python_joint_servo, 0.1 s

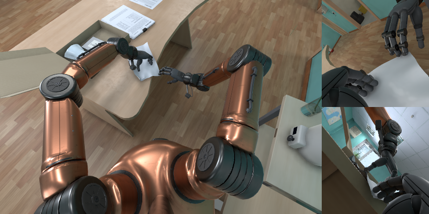R joints 35 69 3 88 -95 -67 12, 533 -172 723, 45 61 -66, 39 53 76, 66, tips 12 0 105, 18 79 105, 3 79 105, -10 80 102. L joints 12 87 58 59 -65 45 -33, 609 -80 762, 1 -1 -100, -36 93 -1, 66, tips 13 0 104, 17 -79 105, 4 -79 105, -11 -79 102. Torso joints 33. Camera 40 -17 1401, 43 -12 -90, -26 -97 0
right.servo_j([0.611, 1.211, 0.049, 1.528, -1.654, -1.178, 0.217])
right.gripper.move(0.066)
right.move_thumb(0.012, 0.000, 0.105)
right.move_index(0.018, 0.079, 0.105)
right.move_middle(0.003, 0.079, 0.105)
right.move_ring(-0.010, 0.080, 0.102)
left.servo_j([0.217, 1.520, 1.009, 1.027, -1.137, 0.779, -0.576])
left.gripper.move(0.066)
left.move_thumb(0.013, 0.000, 0.104)
left.move_index(0.017, -0.079, 0.105)
left.move_middle(0.004, -0.079, 0.105)
left.move_ring(-0.011, -0.079, 0.102)
torso.move(0.033)

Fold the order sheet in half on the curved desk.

right.servo_j([0.625, 1.252, 0.058, 1.489, -1.661, -1.210, 0.208])
right.move_thumb(0.013, 0.000, 0.105)
right.move_ring(-0.010, 0.079, 0.102)
left.servo_j([0.221, 1.526, 1.010, 1.025, -1.136, 0.778, -0.584])
left.move_thumb(0.014, 0.000, 0.104)
left.move_middle(0.003, -0.079, 0.106)
left.move_ring(-0.010, -0.079, 0.102)
